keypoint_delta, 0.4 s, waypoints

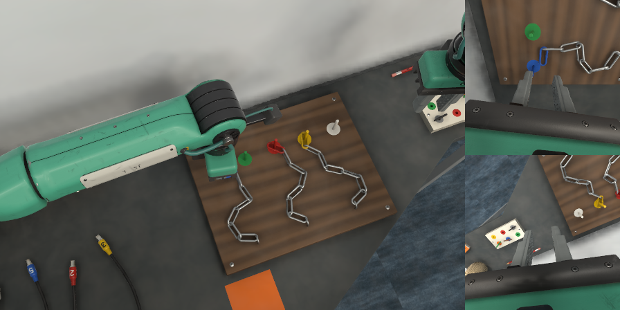R 321 647 337, 0 100 1, -100 0 -5, 28. L -24 775 280, 0 100 0, 17 0 -99, 31. Camera 848, 0 93 36, 100 0 0

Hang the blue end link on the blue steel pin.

R500500500 L505513502505500501498500499
